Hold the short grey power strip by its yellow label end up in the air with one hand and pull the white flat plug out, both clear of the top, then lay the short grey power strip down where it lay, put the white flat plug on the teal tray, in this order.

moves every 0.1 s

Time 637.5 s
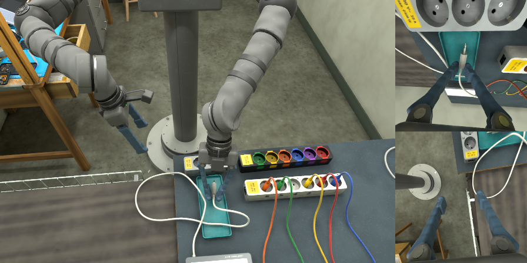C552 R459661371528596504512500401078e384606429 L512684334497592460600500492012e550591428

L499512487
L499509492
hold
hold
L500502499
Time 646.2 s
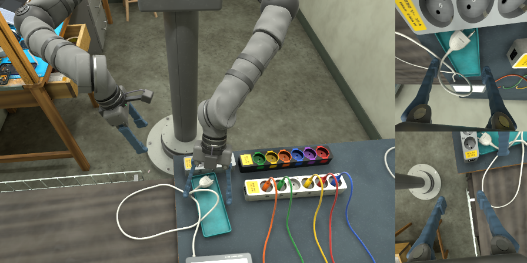C552 R459661371528596504512500401078e384606429 L507682334493588453599498483108e552590428

L492493503
L492484507
L495474511
L499462517
L501452521
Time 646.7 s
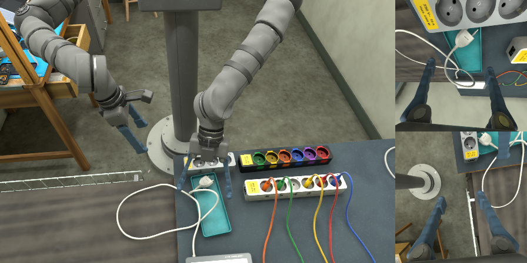C552 R459661371528596504512500401078e384606429 L505675336493588453599498483124e554583428

L503448526
L506447527
L507451527
L507456525
L507464521
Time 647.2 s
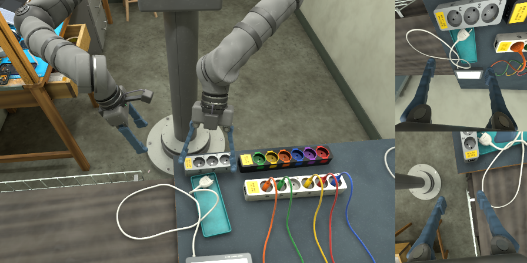C552 R459661371528596504512500401078e384606429 L506655347493588453598498483124e564565433

L506471517
L504481511
hold
hold
hold
